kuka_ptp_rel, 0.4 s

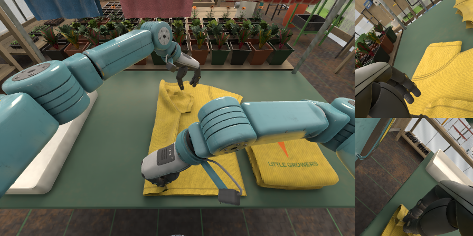R joints 85 24 -79 133 69 -68 16, 316 33 60, 0 0 -100, -1 100 0, 0, tips 15 42 125, 21 50 126, 2 47 125. L joints 97 2 -79 46 90 -58 -20, 670 -41 71, 0 0 -100, -50 87 0, 34, tips 14 -22 124, 22 -71 126, 3 -70 126. Torso joints 188. Base. Head 0 50. Camera 198 0 435, 64 0 -77, 0 -100 0

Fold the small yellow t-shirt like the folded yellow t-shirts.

R: PTP_REL {A1 -0.01, A2 0.05, A3 0.01, A4 0.03, A5 0.01, A6 0.02, A7 -0.02}
L: PTP_REL {A1 -2.50, A2 -2.91, A3 -0.07, A4 -4.00, A5 -0.85, A6 1.72, A7 -2.68}
L: GRIP(34.5)
L: SET_thumb({thumb_x 1.0, thumb_y -0.9, thumb_z 0.2})
L: SET_index({index_x -0.7, index_y 1.0, index_z -0.9})
